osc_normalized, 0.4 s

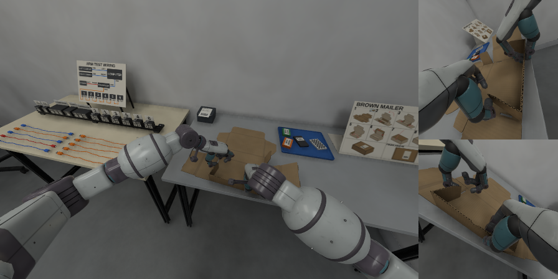R 601 -59 50, 0 0 -100, 100 2 0, 0, tips 22 43 152, 29 61 154, 6 59 152. L 698 81 56, 8 -14 -99, -50 85 -17, 17, tips 24 -32 133, 26 -84 135, 8 -55 93. Base. Camera 203 20 655, 73 18 -66, 24 -97 0

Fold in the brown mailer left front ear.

[0.000, 0.000, 0.000, 0.000, 0.000, 0.000, 1.00, 0.000, 0.000, 0.000, 0.000, 0.000, 0.000, 0.000, 0.000, 0.000, -0.267, -0.254, -0.008, -0.010, 0.010, -0.183, 0.72, 0.000, 0.000, 0.000, 0.000, 0.000, 0.000, 0.000, 0.000, 0.000, 0.000, 0.000, 0.000]
